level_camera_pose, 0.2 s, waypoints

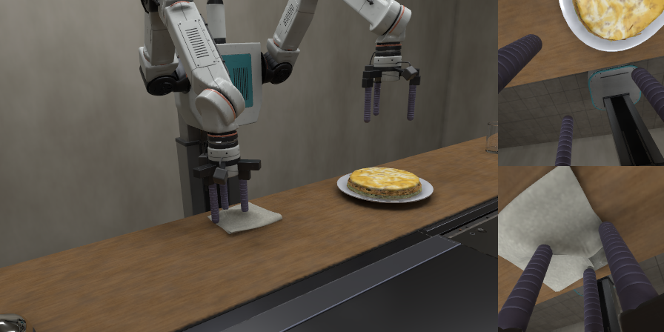R -63 345 773, 1 100 0, -70 0 -71, 61. L 363 185 1016, 0 100 0, -86 0 -51, 116. Camera 360, -1 29 96, 100 5 0
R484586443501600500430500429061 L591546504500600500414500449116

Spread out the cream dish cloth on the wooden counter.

R485586443501600500430500429053
